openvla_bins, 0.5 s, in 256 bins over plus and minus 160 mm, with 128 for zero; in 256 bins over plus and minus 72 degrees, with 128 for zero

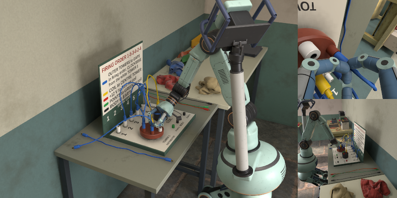R 18 140 1739, -61 77 -18, -48 -54 -69, 1, tips 0 -4 129, 10 3 134, -10 5 134. Base. Camera 1048, 0 -89 -47

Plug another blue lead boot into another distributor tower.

128 128 128 128 128 128 0 128 128 129 128 128 129 128 128 128 128 128 128
